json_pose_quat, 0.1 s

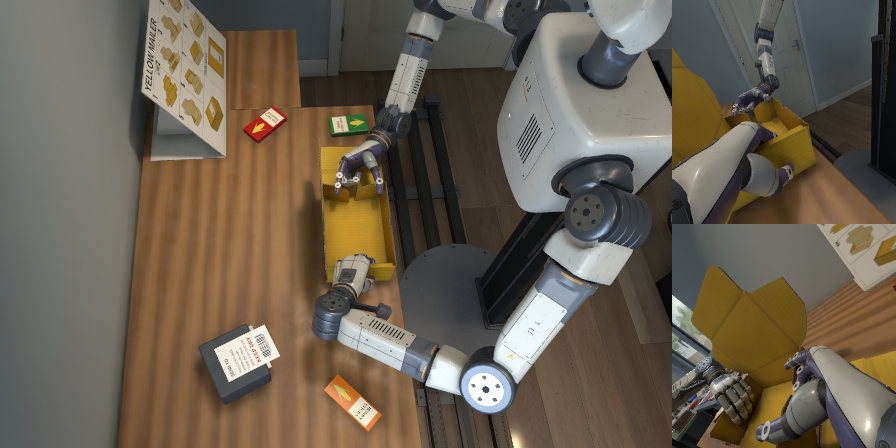R 397 -99 75, 4 99 -13, 100 -4 0, 60, tips 20 -5 124, 17 97 126, 6 44 73, -10 40 65, -22 39 58. L 386 112 32, -41 -22 -89, 15 94 -30, 2, tips 19 -45 121, 22 -64 125, 4 -61 123, -12 -59 120, -28 -63 109. Camera 568 620 1256, -8 -47 -88, -100 8 5
{"right": {"position": [0.397, -0.099, 0.075], "rotation": [0.457, -0.540, -0.523, -0.476], "gripper": 0.060, "thumb": [0.020, -0.005, 0.124], "index": [0.017, 0.097, 0.126], "middle": [0.006, 0.044, 0.073], "ring": [-0.010, 0.040, 0.065], "little": [-0.022, 0.039, 0.058]}, "left": {"position": [0.386, 0.112, 0.032], "rotation": [0.197, -0.102, -0.966, 0.132], "gripper": 0.002, "thumb": [0.019, -0.045, 0.121], "index": [0.022, -0.064, 0.125], "middle": [0.004, -0.061, 0.123], "ring": [-0.012, -0.059, 0.120], "little": [-0.028, -0.063, 0.109]}}

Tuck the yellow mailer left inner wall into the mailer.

{"right": {"position": [0.397, -0.099, 0.071], "rotation": [0.457, -0.541, -0.522, -0.475], "gripper": 0.058, "thumb": [0.015, -0.004, 0.124], "index": [0.015, 0.096, 0.126], "middle": [0.006, 0.044, 0.072], "little": [-0.021, 0.040, 0.058]}, "left": {"position": [0.387, 0.112, 0.030], "rotation": [0.199, -0.096, -0.965, 0.140], "gripper": 0.000, "thumb": [0.020, -0.070, 0.107], "index": [0.021, -0.046, 0.118], "middle": [0.004, -0.056, 0.121], "ring": [-0.012, -0.058, 0.120], "little": [-0.028, -0.062, 0.109]}}
